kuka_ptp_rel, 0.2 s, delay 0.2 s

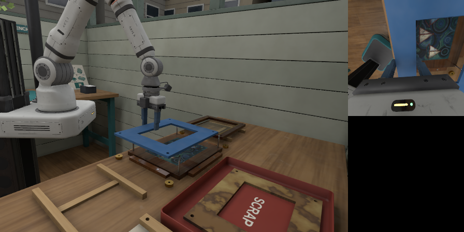R joints 18 26 125 -1 30 -63, 461 -132 108, 0 0 -100, 71 -70 0, 55. Torso joints 521. Base. Camera 466 -892 351, 11 96 -26, 99 -10 5

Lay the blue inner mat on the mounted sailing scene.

PTP_REL {A1 -1.42, A2 1.57, A3 -1.19, A4 0.12, A5 -0.43, A6 0.94}
GRIP(47.4)
